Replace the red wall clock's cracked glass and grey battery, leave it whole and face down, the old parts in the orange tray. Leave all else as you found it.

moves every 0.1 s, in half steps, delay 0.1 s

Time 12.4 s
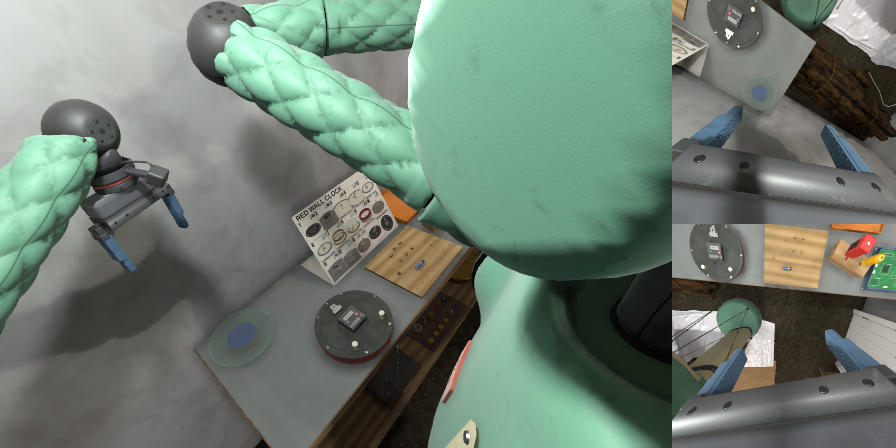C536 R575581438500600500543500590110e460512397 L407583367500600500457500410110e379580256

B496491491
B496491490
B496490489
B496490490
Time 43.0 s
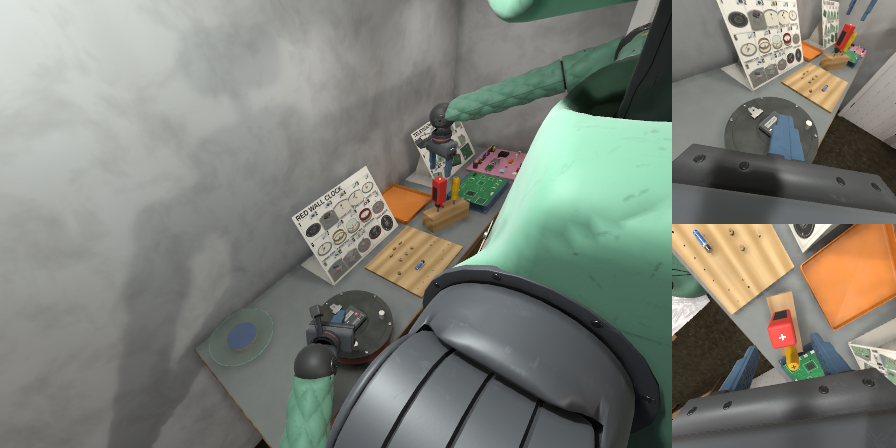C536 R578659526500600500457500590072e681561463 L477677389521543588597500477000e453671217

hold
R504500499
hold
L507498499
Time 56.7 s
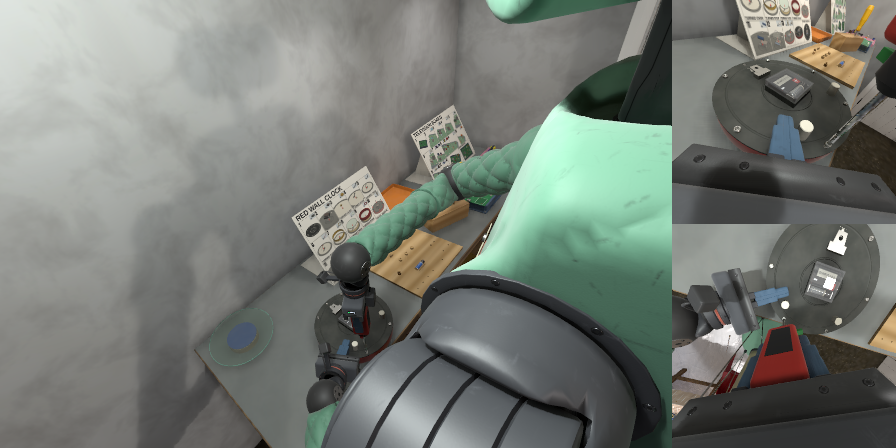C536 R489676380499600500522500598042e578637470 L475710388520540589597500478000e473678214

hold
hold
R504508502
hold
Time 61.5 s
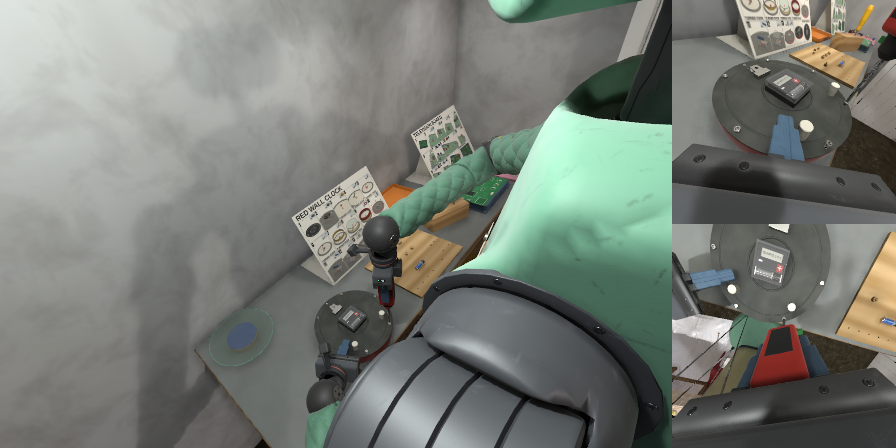C536 R509677401500600500523500597042e610624478 L475710388520540589597500478000e473678213

R504508502
hold
R501508502
hold
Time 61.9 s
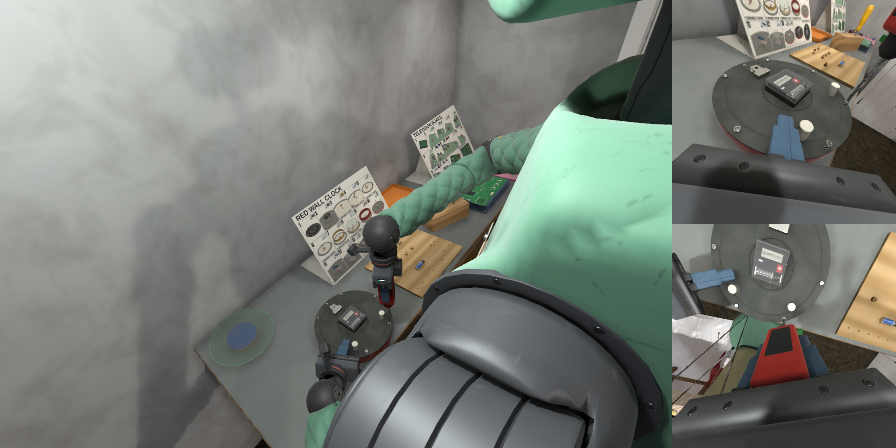C536 R509676401500600500523500597042e610624478 L475710388520540589597500478000e473678214

R503508500
hold
hold
R504508502
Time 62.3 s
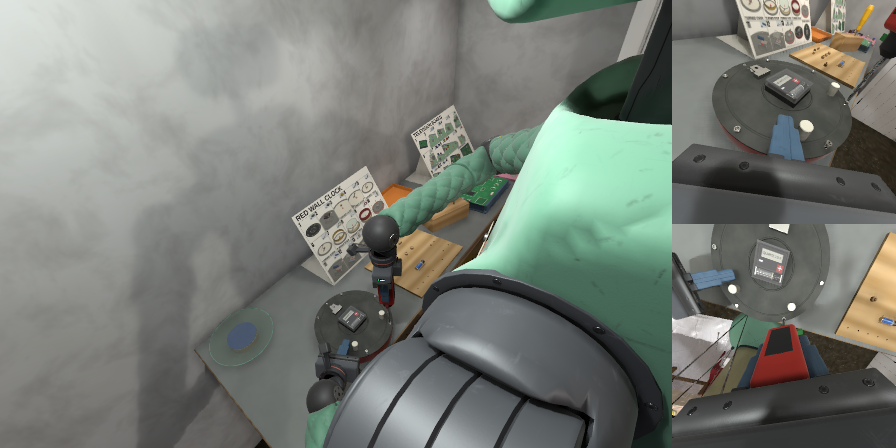C536 R509676401500600500523500597042e610624478 L475710388520540589597500478000e473678213

hold
hold
hold
hold
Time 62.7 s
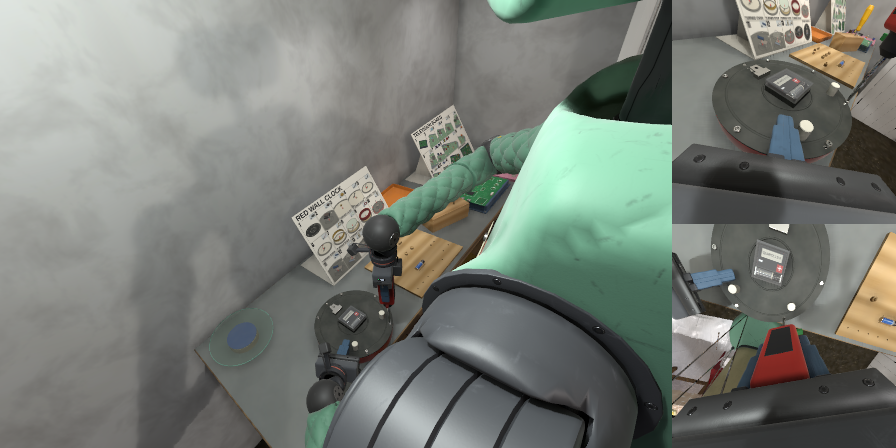C536 R509676401500600500523500597042e610624478 L475710388520540589597500478000e473678213

R501490504
R503476513
R503476543501498502500
R499488569
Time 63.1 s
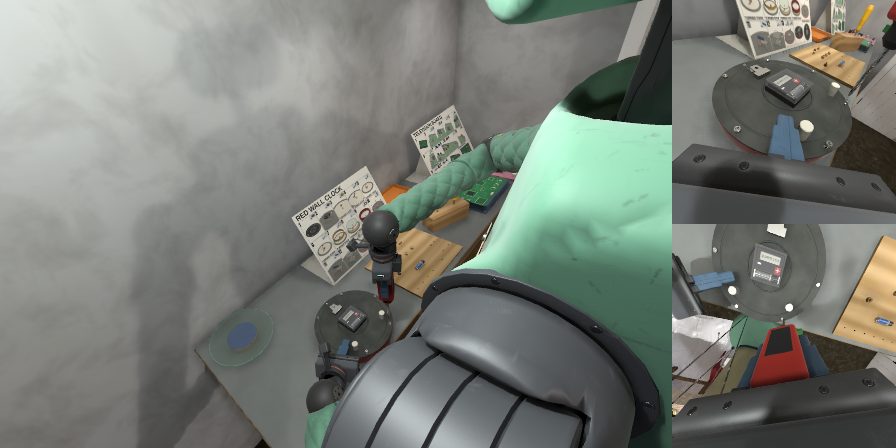C536 R509673403500600500523500597042e611622478 L475710388521540589597500478000e473678213

R488496587
R475498593
R466500577
R465504560
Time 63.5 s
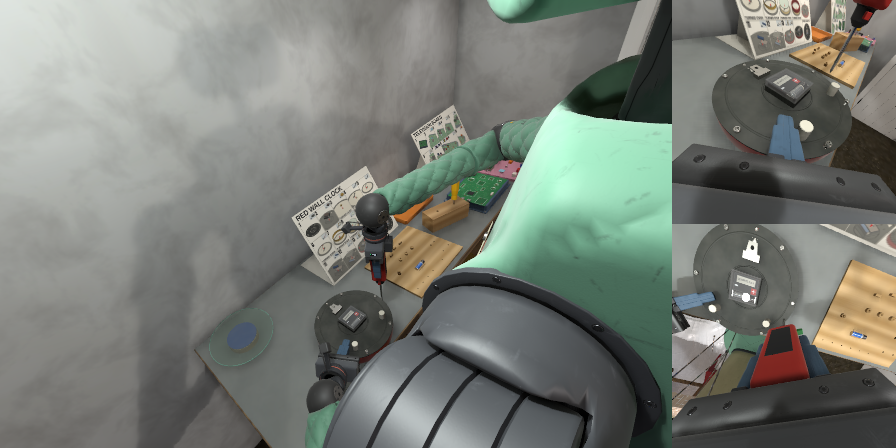C536 R504672424499600500522500598042e618614481 L475710388520540589597500478000e473678213

R476514534
R490520516e477506501
R501514504
hold
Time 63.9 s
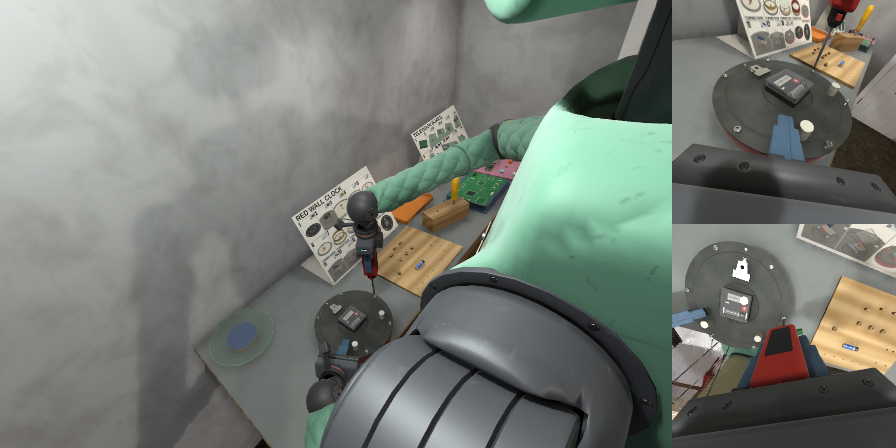C536 R500676429500600500522500598042e616614482 L475710388521540589597500478000e473678213

R503498500
hold
hold
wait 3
R503504500
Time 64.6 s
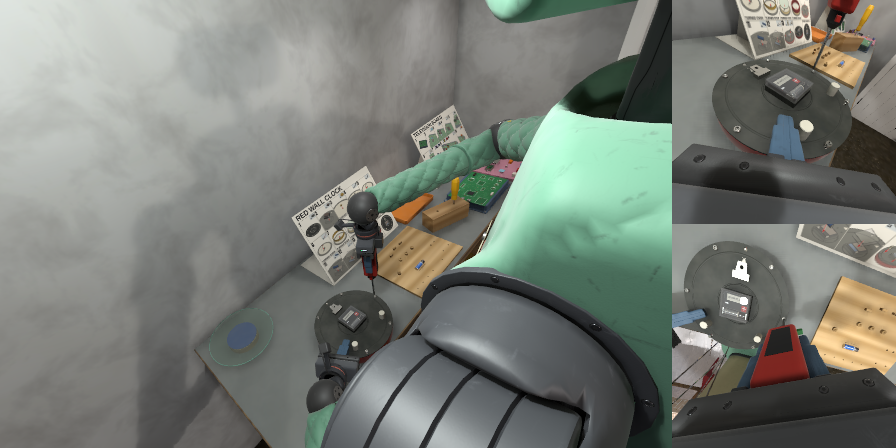C536 R500676429499600501522500598042e616614482 L475710388520540589597500478000e473678213

R503514500
R504520499
R504522499
R504520499
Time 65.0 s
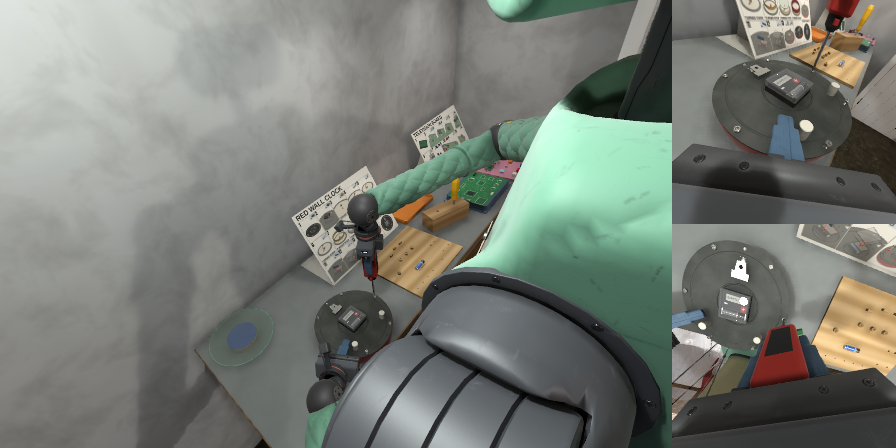C536 R500677429499600501522499598042e616614481 L475710388520540589597500478000e473678213

R504516502499500498500
R505512503
R505510503
R503510503
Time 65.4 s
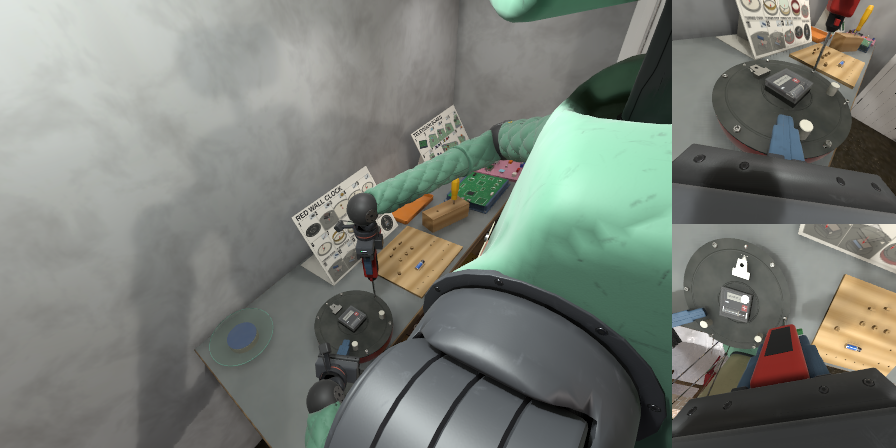C536 R500677429501600499522501597042e616614481 L475710388520540589597500478000e473678214

R501508502
hold
R504508499498500501500
hold
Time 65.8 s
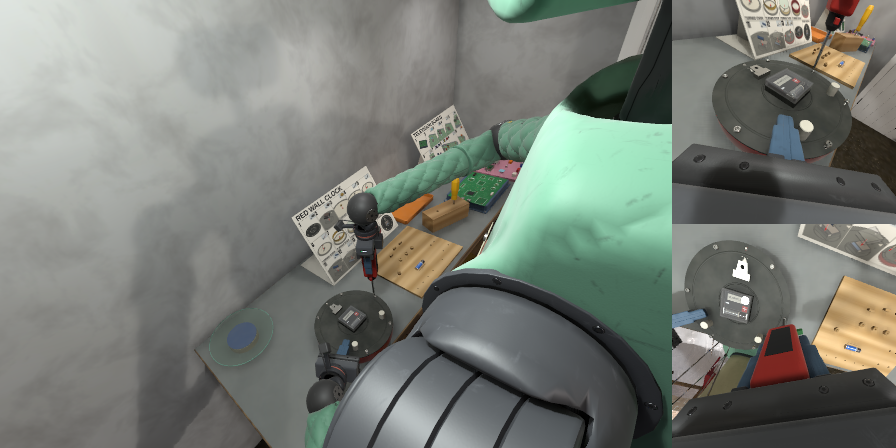C536 R500677429500600499522501597042e616614481 L475710388520540589597500478000e473678213

hold
hold
hold
hold
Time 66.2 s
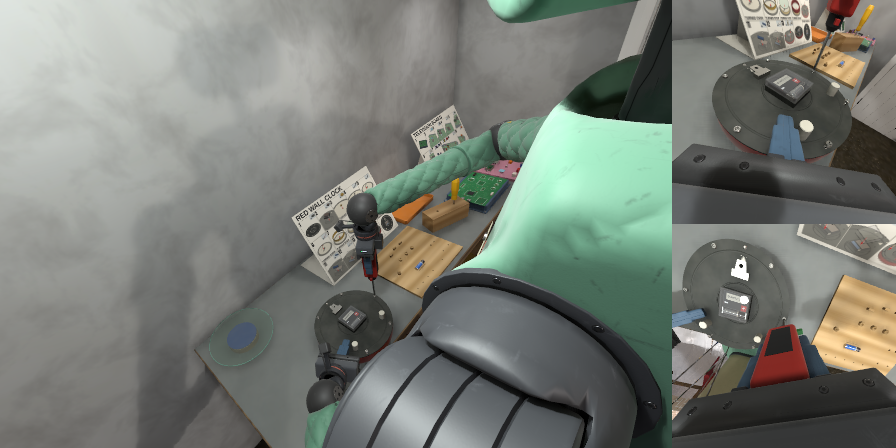C536 R500677429500600500522500597042e616614481 L475710388520540589597500478000e473678213

R503508500
hold
hold
R503508500
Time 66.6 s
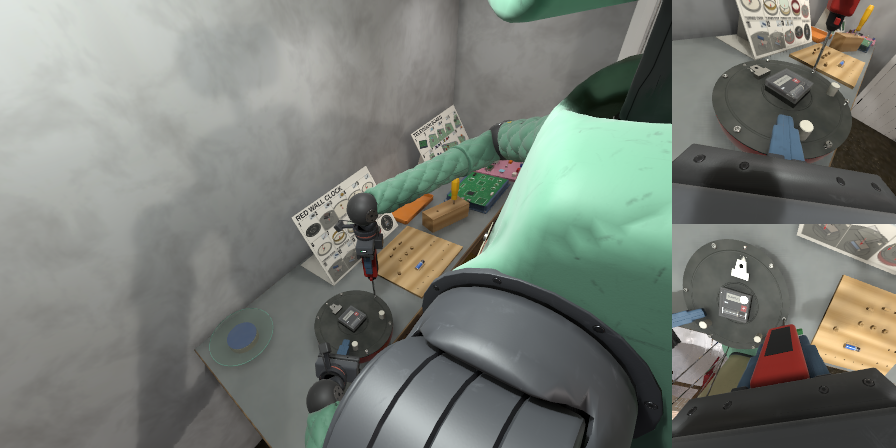C536 R500677429500600500522500597042e616614481 L475710388520540589597500478000e473678213

hold
hold
R503508500
hold
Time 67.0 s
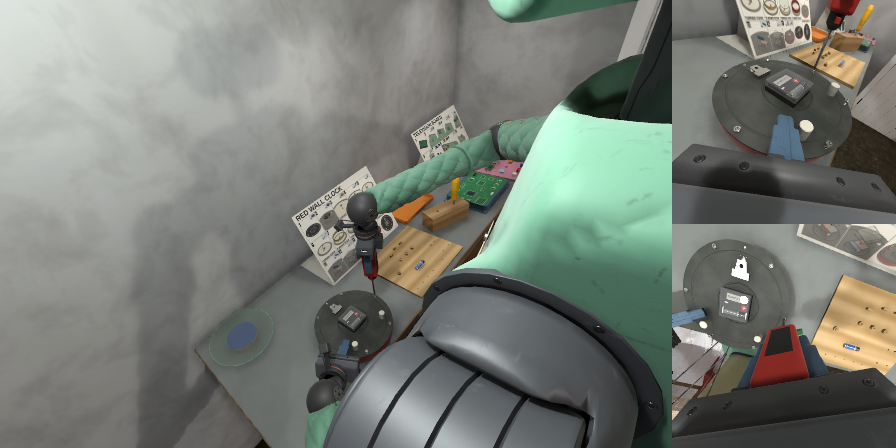C536 R500676429500600500522500597042e616614481 L475710388520540589597500478000e473678213

hold
hold
R504510502
hold
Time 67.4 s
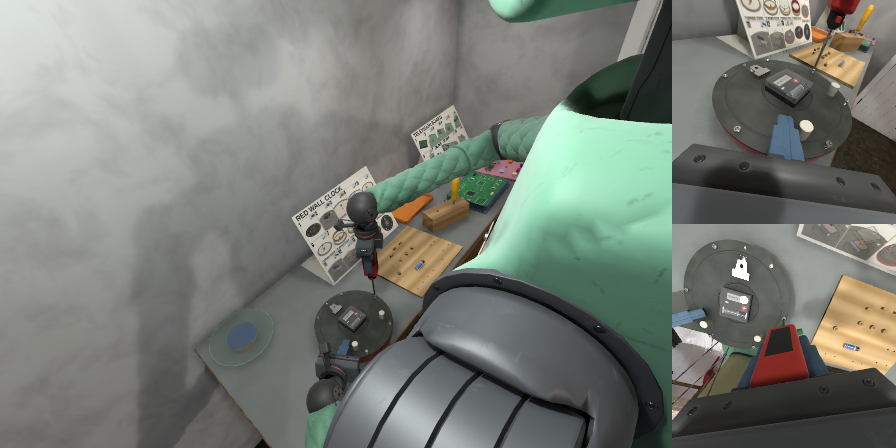C536 R500676429500600500522500597042e616614481 L475710388520540589597500478000e473678213

hold
hold
R503510500
R503508500
